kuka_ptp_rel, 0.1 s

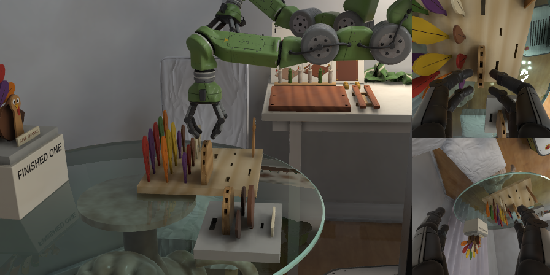R joints 44 15 63 45 104 -155 -92, 540 -440 330, 40 39 -83, -69 72 0, 126, tips 18 -74 147, 18 74 147, -18 74 147, -18 -74 147. L joints -14 25 52 20 40 -119 43, 619 61 161, 1 0 -100, -98 21 -1, 28, tips 18 22 146, 18 -22 147, -18 -22 146, -18 22 146. Torso joints 729. Base. Camera 687 1546 651, -4 -95 -32, -100 6 -3

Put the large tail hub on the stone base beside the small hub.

L: PTP_REL {A1 -0.04, A2 0.24, A3 -0.64, A4 0.01, A5 -0.33, A6 0.58, A7 -0.29}
L: GRIP(27.9)
